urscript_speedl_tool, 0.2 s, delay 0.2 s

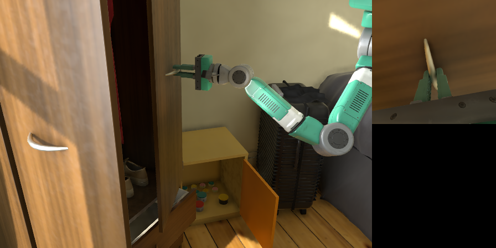R -34 333 1148, -94 1 35, -1 -100 0, 12. Base. Camera 1333, 0 42 91, 100 1 0

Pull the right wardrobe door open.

speedl(in_tool([-0.077, 0.000, -0.149, 0.01, 0.51, -0.02]), a=5)
rq_move(254)
set_base([0.000, 0.000, 0.00])
